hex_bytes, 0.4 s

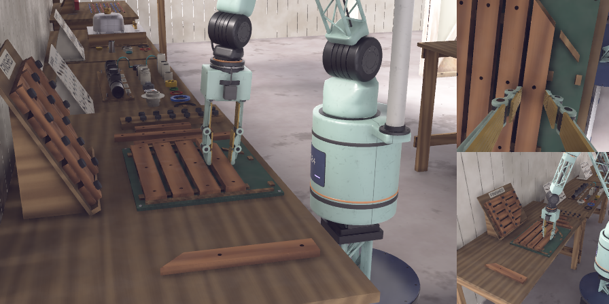R -29 564 1595, -9 100 0, 97 9 24, 51. Base. Camera 613, 0 33 94, 100 1 0

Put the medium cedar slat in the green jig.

81282B8247EA7D3805C3B800800800
